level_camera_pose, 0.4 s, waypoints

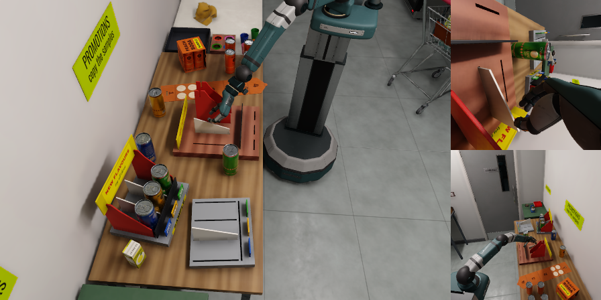R -68 1067 1045, -73 68 10, -1 13 -99, 22, tips 15 28 124, 24 66 126, 7 65 125. Base. Camera 2110, 0 78 62, 100 1 0
R483767511427568510499513401022t500500500i500500500m500500500 B500500500

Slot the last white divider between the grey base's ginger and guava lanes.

R483773511427568510499513401023
